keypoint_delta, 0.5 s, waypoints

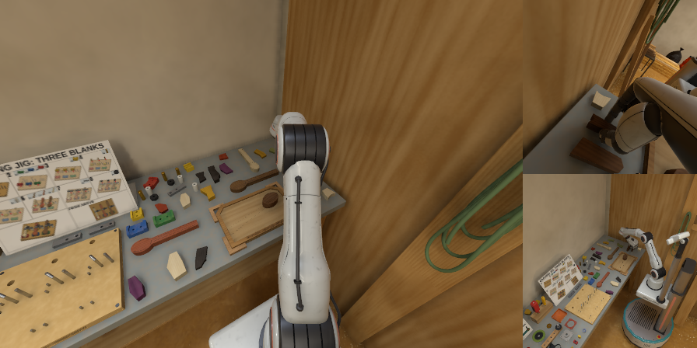R 223 640 665, 17 98 12, 60 0 -80, 5, tips 21 47 176, 22 84 178, 9 64 89, -14 61 79, -31 59 72. Base. Camera 672, 0 66 75, 100 0 0

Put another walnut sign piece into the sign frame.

R483450481488499502490499519t501511497i501490497m500500500r500500500l501500500 B500500500
